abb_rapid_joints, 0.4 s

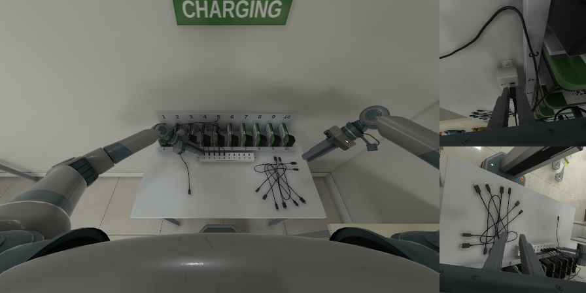R joints 34 73 -47 100 109 -78 14, 457 -399 221, -15 55 -82, 0 83 56, 28. L joints 42 38 -66 82 97 -53 -69, 583 108 67, -1 -70 -72, 100 0 -1, 15. Torso joints 911. Base. Head 0 56. Camera 126 -2 804, 56 0 -83, 0 -100 0
T_ROB_R: MoveAbsJ [34.2,72.6,-47.2,100.3,108.9,-78.3,14.0], vmax, fine, tool0;
T_ROB_R: g_MoveTo 27.8;
T_ROB_L: MoveAbsJ [41.8,37.8,-66.1,82.0,96.6,-53.1,-68.5], vmax, fine, tool0;
T_ROB_L: g_MoveTo 14.7;
Set_torso [911.5];
Set_base [0.0,0.0,0.0];
Set_head [-0.1,56.0];

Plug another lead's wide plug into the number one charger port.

T_ROB_R: MoveAbsJ [34.3,72.5,-47.2,100.1,108.8,-78.4,14.0], vmax, fine, tool0;
T_ROB_L: MoveAbsJ [41.4,37.0,-66.2,80.5,96.3,-52.9,-69.4], vmax, fine, tool0;
T_ROB_L: g_MoveTo 7.5;
